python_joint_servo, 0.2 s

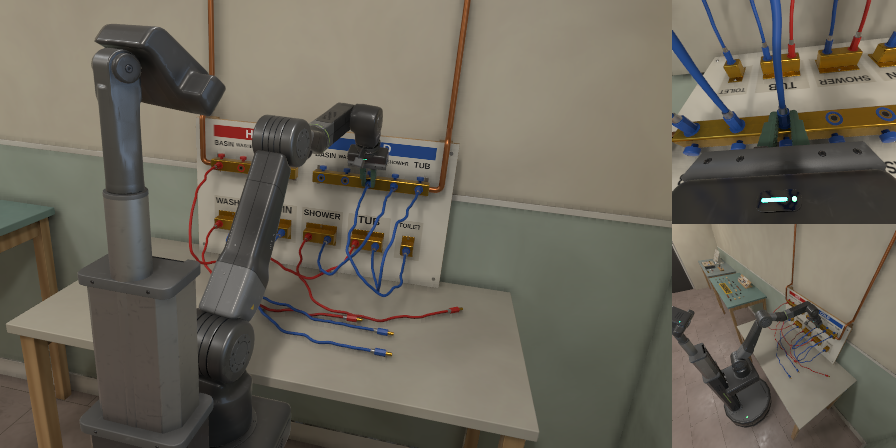R joints 9 43 37 4 73 -9, 766 -161 1139, 46 -1 -89, 1 100 0, 16. Torso joints 397. Base. Camera -701 -380 1531, 92 19 -34, 23 -97 6
arm.servo_j([0.154, 0.745, 0.644, 0.069, 1.274, -0.152])
arm.gripper.move(0.016)
torso.move(0.397)
base.move(0.000, 0.000, 0.000)

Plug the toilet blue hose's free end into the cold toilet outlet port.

arm.servo_j([0.157, 0.738, 0.652, 0.069, 1.275, -0.154])
arm.gripper.move(0.036)
